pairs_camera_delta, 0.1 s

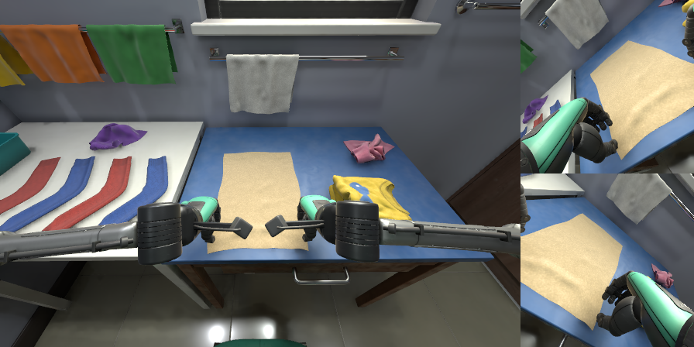R 107 134 452, -1 70 71, 0 -71 70, 25, tips 15 27 124, 21 67 126, 4 67 125, -13 67 122, -27 69 109. L -114 137 451, 0 70 71, 1 71 -70, 25, tips 15 -27 125, 21 -67 125, 4 -67 125, -12 -67 122, -28 -69 109. Base. Head 0 33. Camera 1218, 0 -70 -71

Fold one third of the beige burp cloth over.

R: position x=-3 y=+13 z=-1 grip=+1 thumb thumb_x=+0 thumb_y=+0 thumb_z=-1 index index_x=+0 index_y=+0 index_z=+0 middle middle_x=+0 middle_y=+0 middle_z=+0 ring ring_x=+0 ring_y=+0 ring_z=+1 little little_x=+0 little_y=+0 little_z=+0 | L: position x=+2 y=+14 z=-2 grip=+1 thumb thumb_x=+0 thumb_y=+0 thumb_z=+0 index index_x=+0 index_y=+0 index_z=+0 middle middle_x=+1 middle_y=+0 middle_z=+0 ring ring_x=+0 ring_y=+0 ring_z=+0 little little_x=+0 little_y=+0 little_z=+0 | base forward=+0 left=+0 turn_left=+0.0
